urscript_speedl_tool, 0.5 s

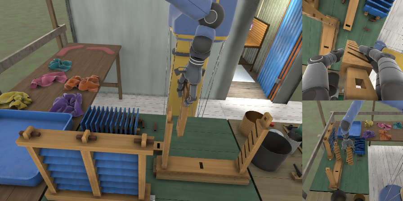R 176 489 696, -9 99 7, -18 -8 98, 45, tips 0 -34 177, 15 26 175, -15 41 179. Base. Camera 1613, 2 59 81, 100 -4 0

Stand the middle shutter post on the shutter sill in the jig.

speedl(in_tool([-0.074, -0.206, -0.039, 0.00, 0.00, 0.04]), a=5)
rq_move(205)
set_thumb([0.000, 0.000, 0.000])
set_index([0.000, 0.000, 0.000])
set_middle([0.000, 0.000, 0.000])
set_base([0.000, 0.000, 0.000])
